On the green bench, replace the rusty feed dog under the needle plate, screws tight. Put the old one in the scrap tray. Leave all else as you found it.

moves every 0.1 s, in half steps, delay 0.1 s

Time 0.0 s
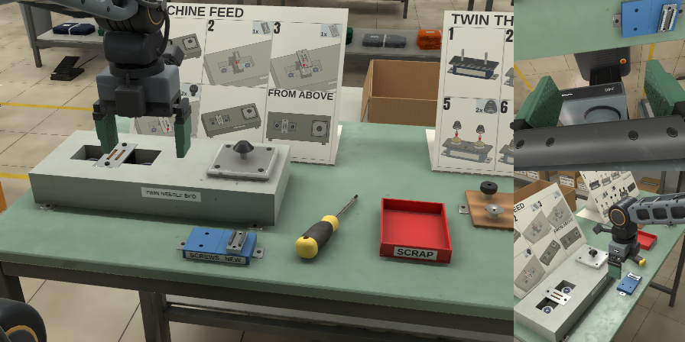C528 R461585427500600500599500486094e438514348

hold
B505500500
B518500500
B533500500
B541500500
B537500500
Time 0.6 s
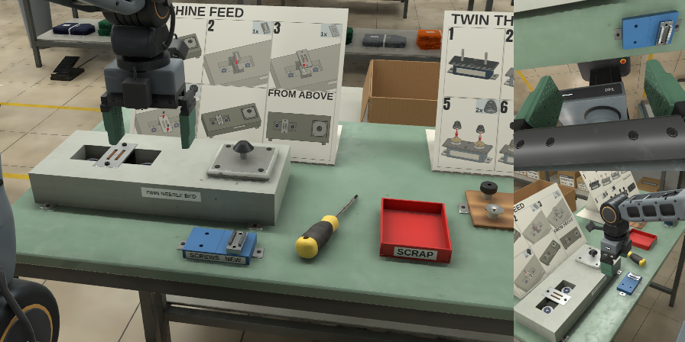C528 R463585436500600501599500486094e438514355

B524500500
hold
hold
hold
hold
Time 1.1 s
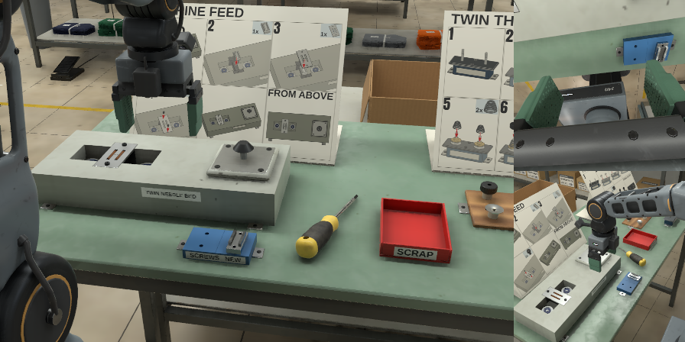C528 R464585444500600501599500486094e440514365

R484502515500500500460
R465504526500502500460
R442508546500502500460
R427508560500502500500
R419512566500502500500
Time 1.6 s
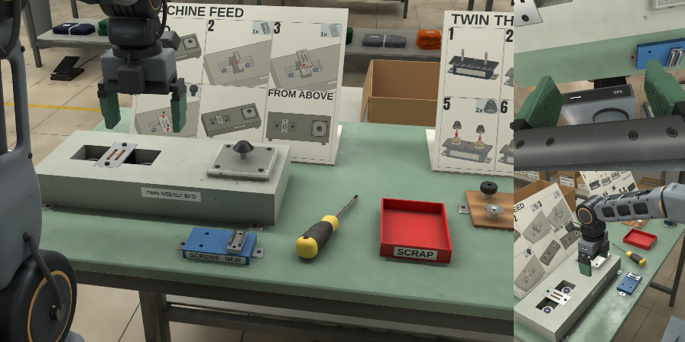C528 R455586451500600500599500485091e440515369

R418518564500504500460
R428530557501504502460
R442544546501502502460
R461558532501500502460
R474564519501500502463
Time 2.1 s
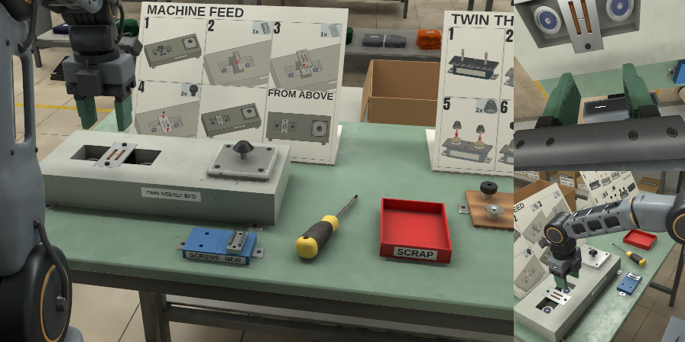C528 R437594465500600500598500483046e437519383

R489560508
R497550502
R500530500500500500500
hold
R502500499
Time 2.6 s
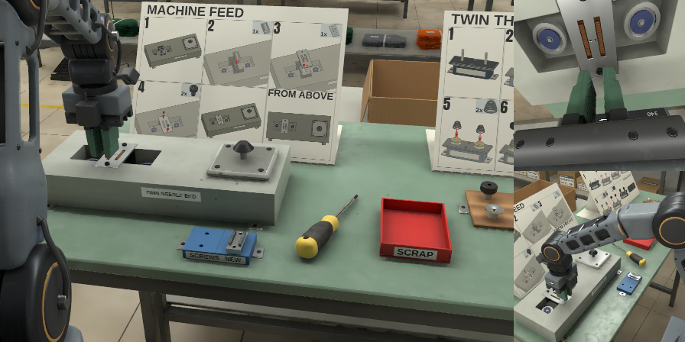C528 R434606467500600500598500482013e436521390

hold
hold
hold
R500514500
R498526501
R498526501
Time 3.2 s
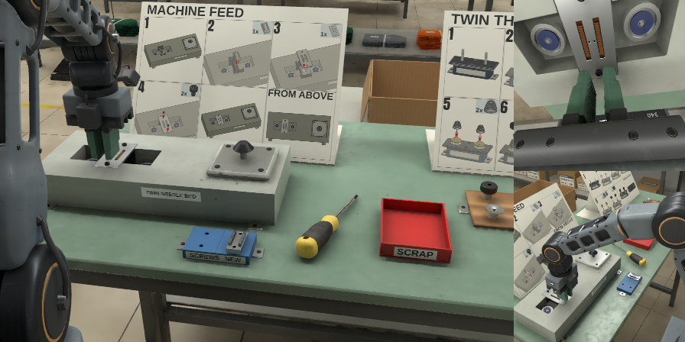C528 R435608467500600500598500482013e436522390

R500516500500500500487
R500508497
hold
hold
hold
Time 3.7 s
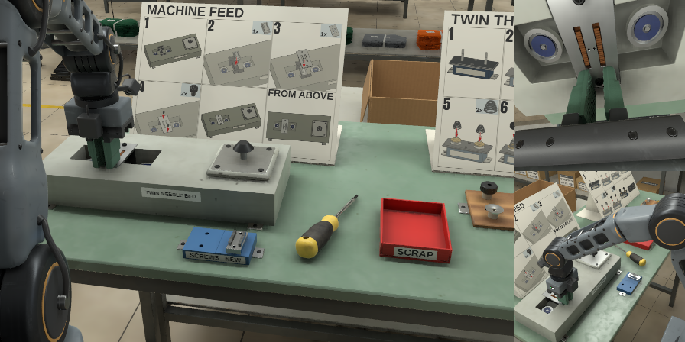C528 R434611467500600500598500482011e436522392

hold
R500500500500492500500
R500500500500450500500
R501500502500406500500
R500500500500382500500
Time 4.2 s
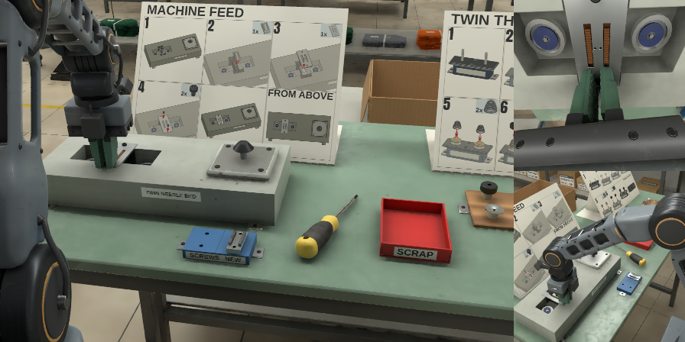C528 R434611467500600500600500506008e436522392

R498500501500378500500
R498500501500376500500
R498500501500376503500
R498500501500376503500
R498500501500378500500
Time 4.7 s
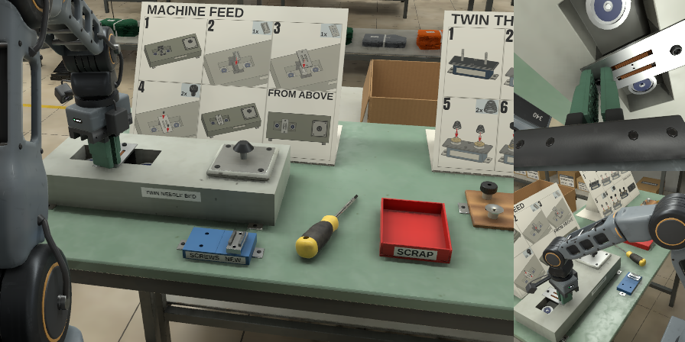C528 R435611467500600500539500592008e436522392

R500500500500376500500
R500500500501386502510
R500500500501428502506
R500500500500484500500
R500500500500548500500
